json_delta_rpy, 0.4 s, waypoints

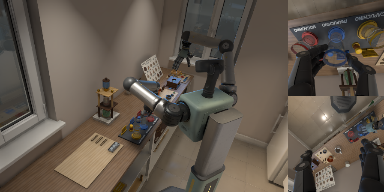R 525 -195 562, 0 0 -100, 0 100 0, 126, tips 0 -75 145, 23 74 147, 0 74 147, -23 74 147. L 534 109 153, 24 8 -97, -33 94 0, 51, tips 0 33 144, 23 -29 146, 0 -36 147, -23 -28 146. Base. Camera -645 906 1198, 72 -47 -52, -50 -86 9

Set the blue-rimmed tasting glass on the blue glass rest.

{"right": {"position": {"x": -0.2, "y": 0.2, "z": 0.1}}, "left": {"position": {"x": -0.8, "y": 0.4, "z": -3.8}, "rotation": {"roll": -0.7, "pitch": 0.1, "yaw": 0.0}, "grip": 0.28, "thumb": {"thumb_x": 0.0, "thumb_y": -13.7, "thumb_z": -2.9}, "index": {"index_x": 0.0, "index_y": 5.3, "index_z": -1.0}, "middle": {"middle_x": 0.0, "middle_y": 14.4, "middle_z": -2.2}, "ring": {"ring_x": 0.0, "ring_y": 4.2, "ring_z": -0.7}}, "base": {"forward": 0.1, "left": 0.0, "turn_left": 0.0}}
